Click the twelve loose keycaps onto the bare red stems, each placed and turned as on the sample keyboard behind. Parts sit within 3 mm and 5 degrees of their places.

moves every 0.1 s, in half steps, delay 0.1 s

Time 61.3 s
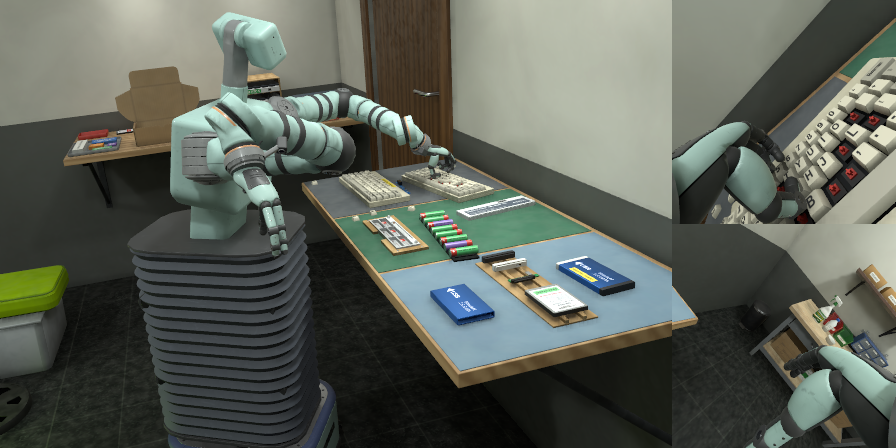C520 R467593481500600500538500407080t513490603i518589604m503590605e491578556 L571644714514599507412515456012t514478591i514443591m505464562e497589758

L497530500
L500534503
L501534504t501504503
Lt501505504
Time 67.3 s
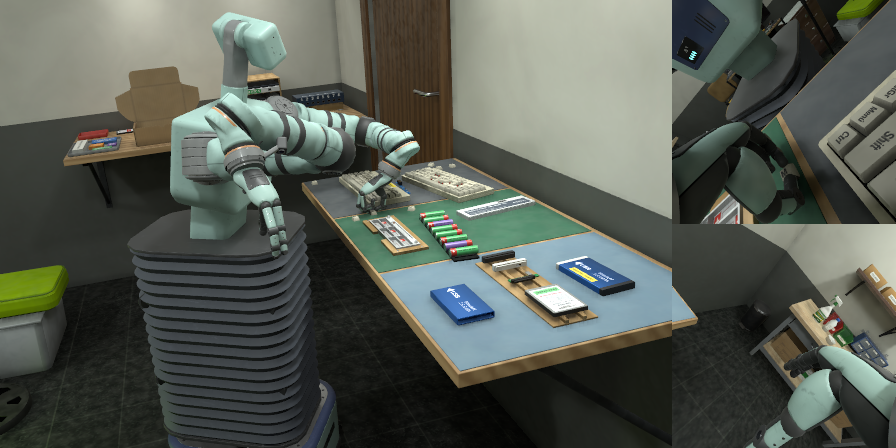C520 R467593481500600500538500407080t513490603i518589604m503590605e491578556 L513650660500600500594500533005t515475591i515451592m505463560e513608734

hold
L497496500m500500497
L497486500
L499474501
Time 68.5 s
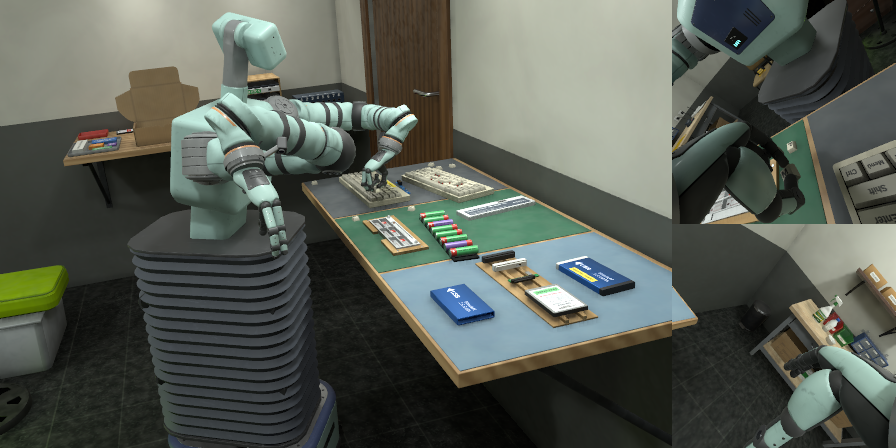C520 R467593481500600500538500407080t513490603i518589604m503590605e491578556 L517635666500600500575500566006t515475591i515451593m505462555e510598744

L534496540500440500500
L534498537500438500500
L535498536500438500500
L537498534500440500500
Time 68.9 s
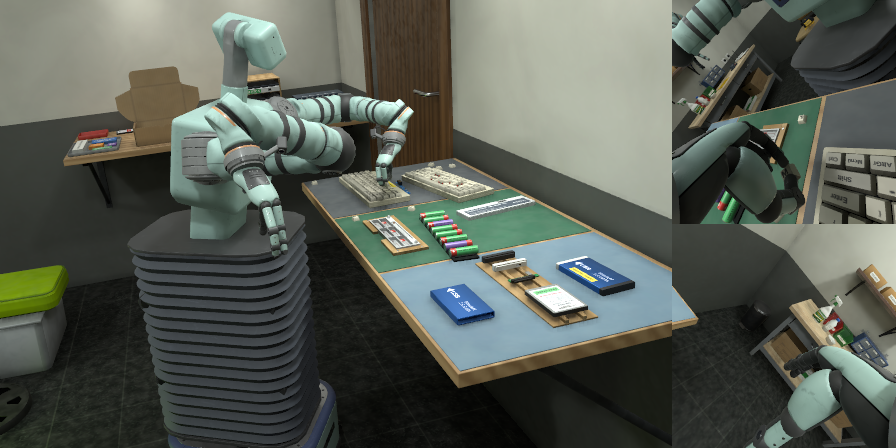C520 R467593481500600500538500407080t513490603i518589604m503590605e491578556 L525635674499600500536500593006t515475591i515451593m505462555e500592756

L537498534501440499500
L537496531500438497500
L538496530499438499500
L540496529500440500500
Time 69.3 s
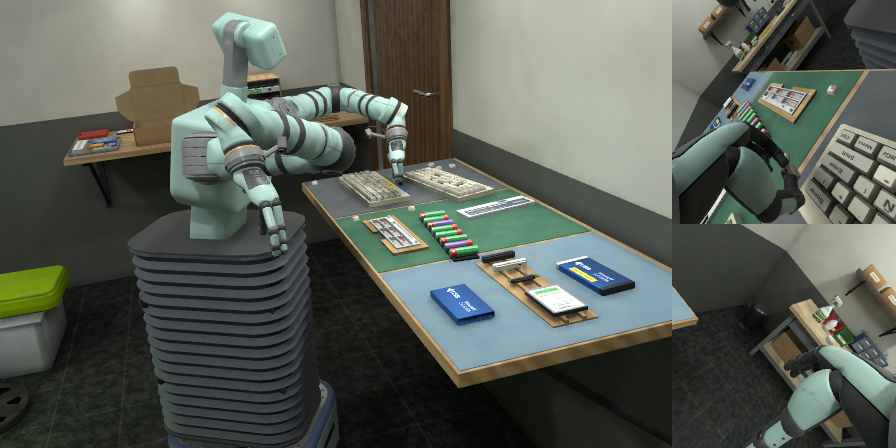C520 R467593481500600500538500407080t513490603i518589604m503590605e491578556 L534635681500600500489500599006t515475591i515451593m505462555e491585762

L541498527501440499500
L543498526501438499500
L543496526500438500500
L543496526500438497500
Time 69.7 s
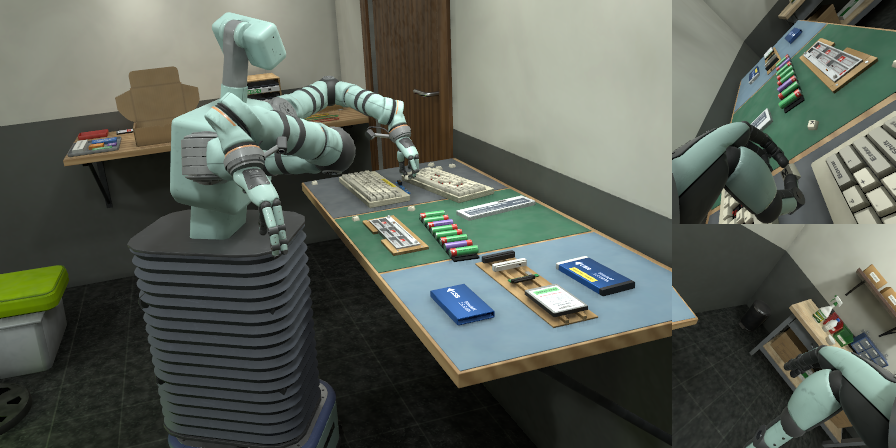C520 R467593481500600500538500407080t513490603i518589604m503590605e491578556 L543635687499600500445499584006t515475591i515451593m505462555e488579764

L543498523501438499500
L544498522501438499500
L544500522501438499500
L544502522501438499500
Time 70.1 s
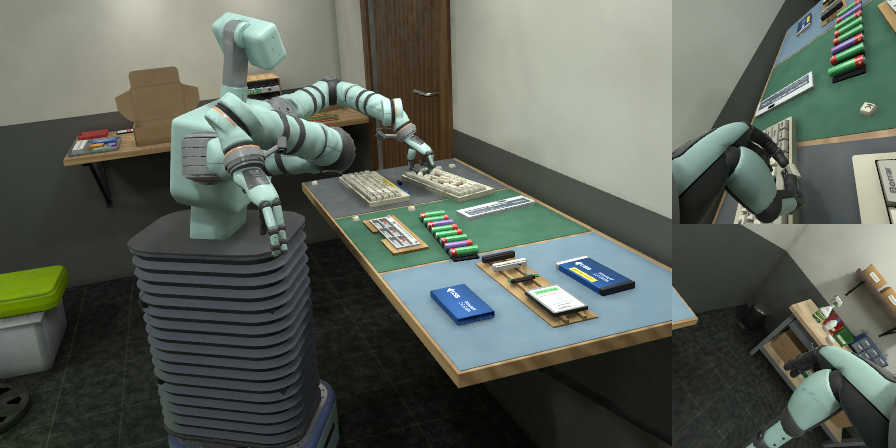C520 R467593481500600500538500407080t513490603i518589604m503590605e491578556 L555635693499600500411499545006t515475591i515451593m505462555e490580763

L543504520501438499500
L540508520501438499500
L535512517501438499500
L528514513501438499500
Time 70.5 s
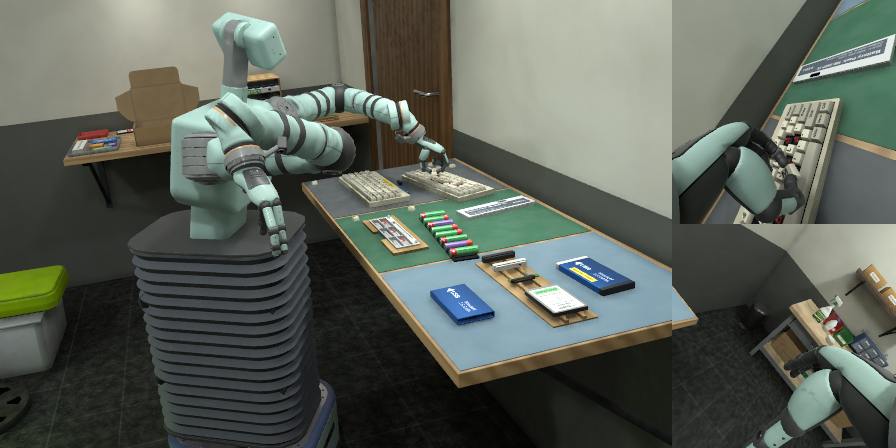C520 R467593481500600500538500407080t513490603i518589604m503590605e491578556 L563637697500600499400500505006t515475591i515451593m505462555e495585760

L521516508501444499500
L513516505503450500500
L506512503503458500500
L501510501501470499500
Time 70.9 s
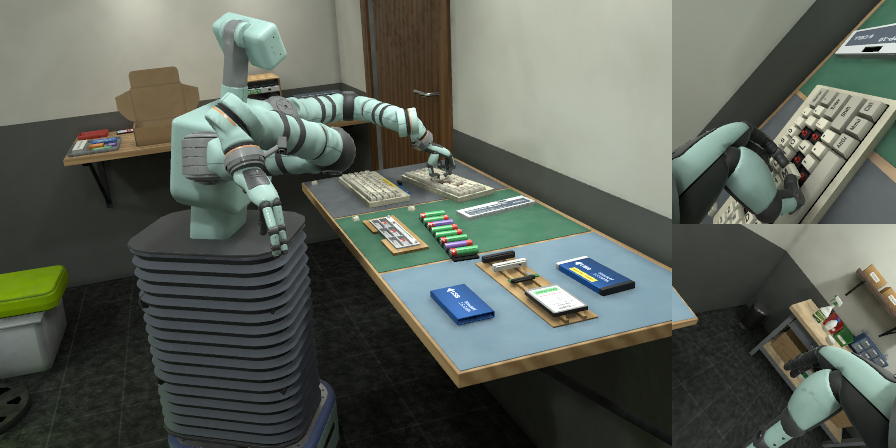C520 R467593481500600500538500407080t513490603i518589604m503590605e491578556 L568641699500600500406500465006t515475591i515451593m505462555e502591754

L500506500500484500500
hold
hold
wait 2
L500498497
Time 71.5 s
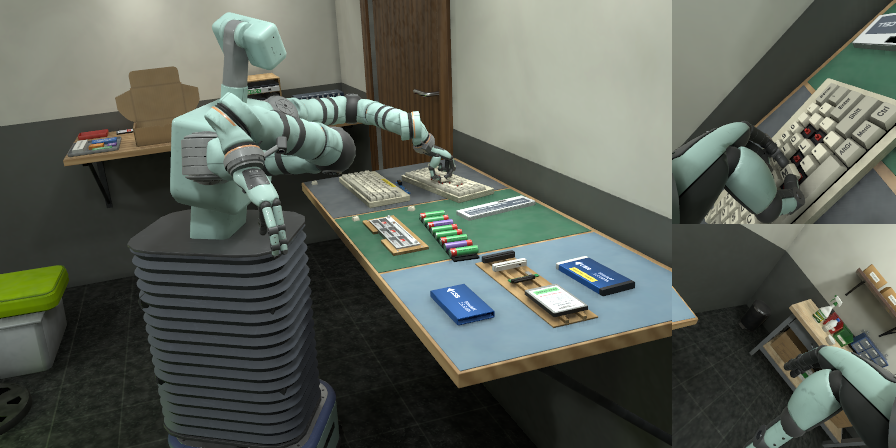C520 R467593481500600500537500407080t513490603i518589604m503590605e491578556 L568642699500600500411500455006t515475591i515451593m505462555e504593751

L500504497
L500508500
L499506501
L497504500t500497499i500504498
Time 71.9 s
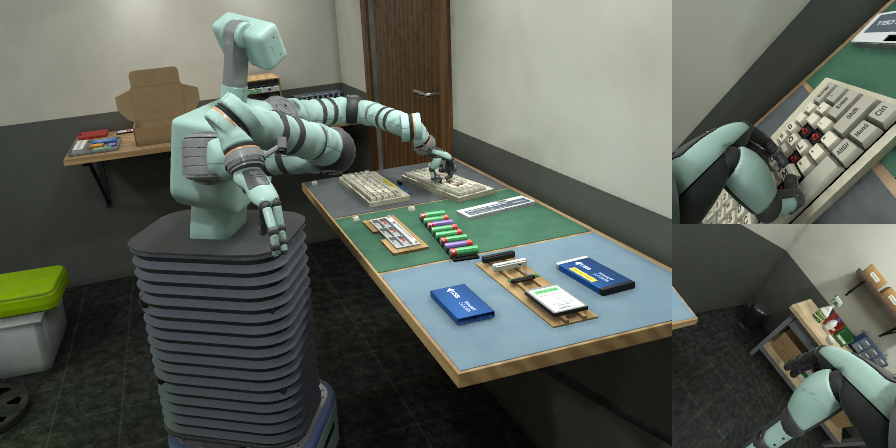C520 R467593481500600500538500407080t513490603i518589604m503590605e491578556 L568644699500600500411500455006t515475591i515451593m505462555e505594751

Lt500499499i500501499
Lt500501500i500499500
Lt500502500i500498500
Lt500503500i500498500
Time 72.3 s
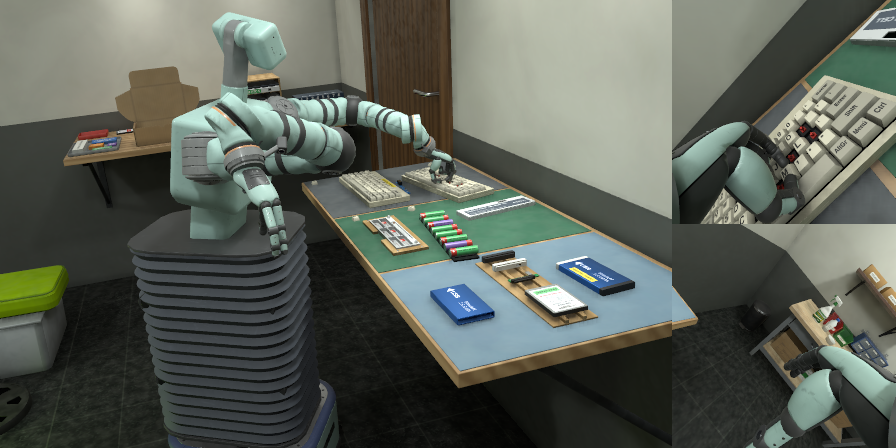C520 R467593481500600500538500407080t513490603i518589604m503590605e491578556 L568645699500600500411500455006t515475591i515451592m505462555e505594751

Li500494500m500501503
Lt499500500m500501505
Lt500498500i500497499m500501506
Lm500500505
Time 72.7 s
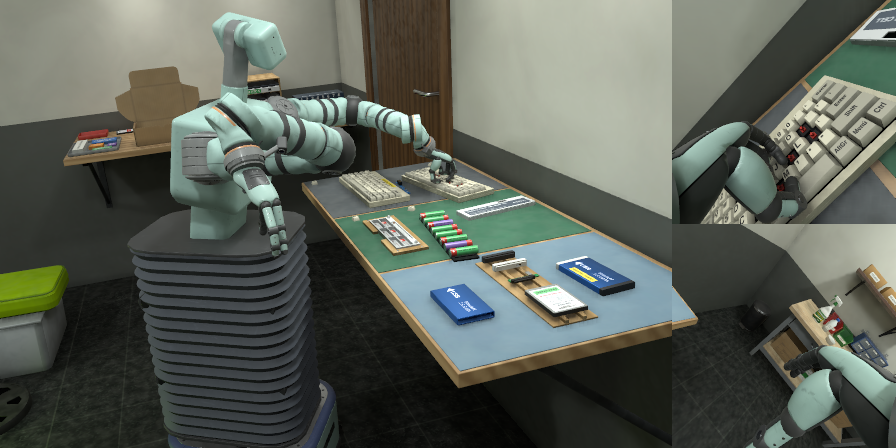C520 R467593481500600500538500407080t513490603i518589604m503590605e491578556 L568645699500600500411500455010t515478591i515446592m505463557e505594751

hold
Li499500500
Lm500500501
hold
L499496501501498499500t500502500i500498500
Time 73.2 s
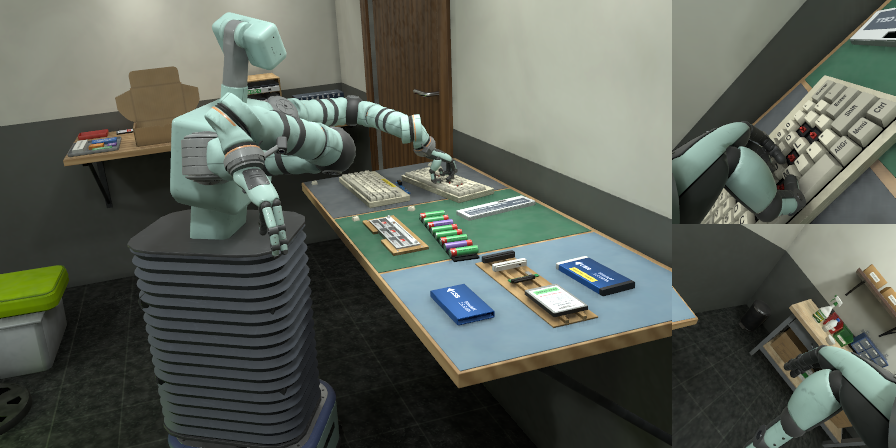C520 R467593481500600500538500407080t513490603i518589604m503590605e491578556 L568645699500600500411500455009t515476591i515446592m505464562e505594751

L499490501505498490500
L503484503508500485500i500498500
L511488509509500483500
L516496512508500482500
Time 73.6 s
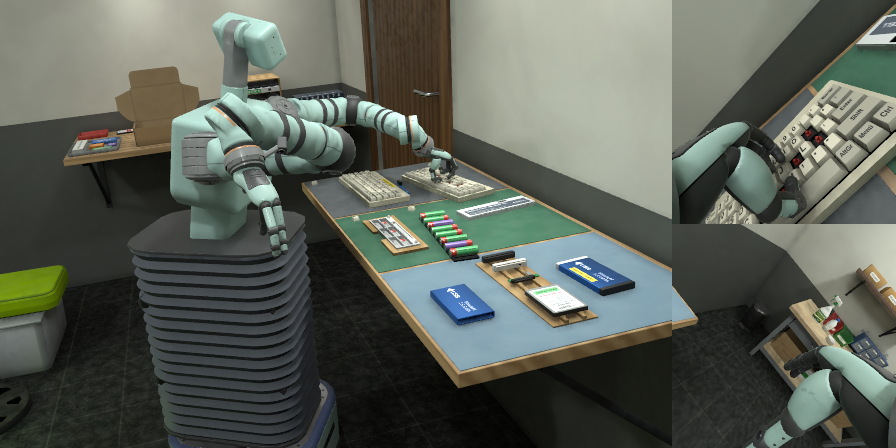C520 R467593481500600500538500407080t513490603i518589604m503590605e491578556 L570643700507600504411508455011t515477591i515444592m505464562e505594751

L512502508505500487500
L503504503
L499512501
L497520500
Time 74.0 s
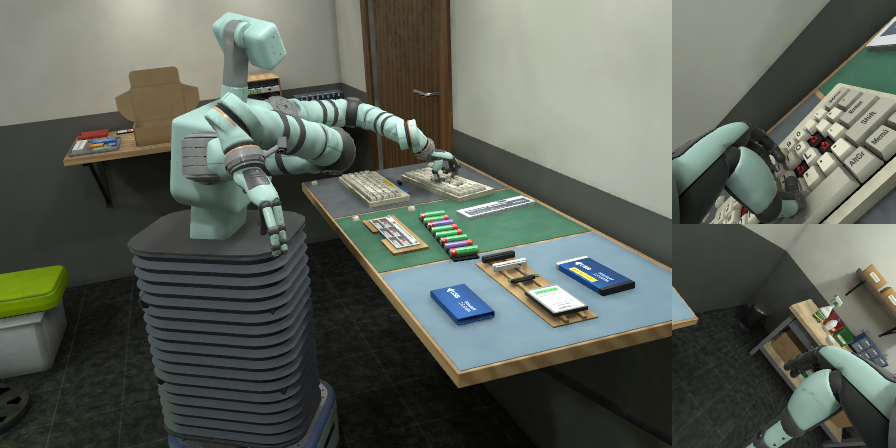C520 R467593481500600500538500407080t513490603i518589604m503590605e491578556 L572644701514599507412516455011t515477590i515443592m505464562e504595751

L499530501t500501501
L500536503
L501536504t501504504
Lt501505504
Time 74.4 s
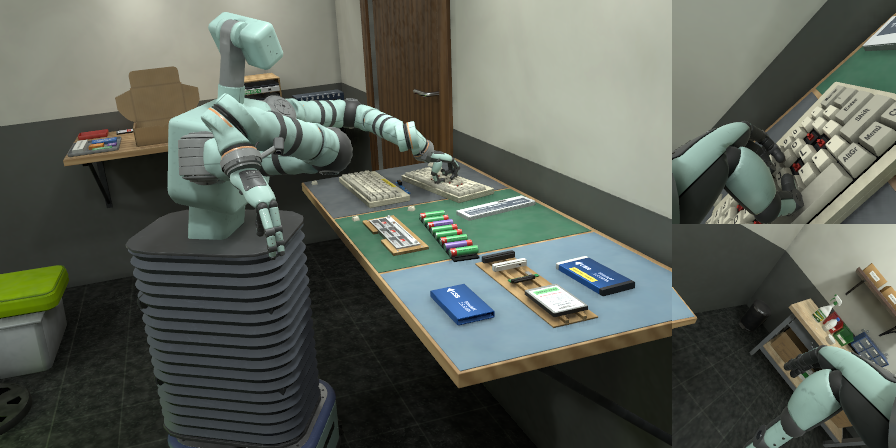C520 R466593480501600500537500407080t513490603i518589604m503590605e491578556 L571645701514599506412515455008t514474588i515443592m505464562e504597750

Lt501506505
L503534506t502507506
L503532506t502508506
L503520506
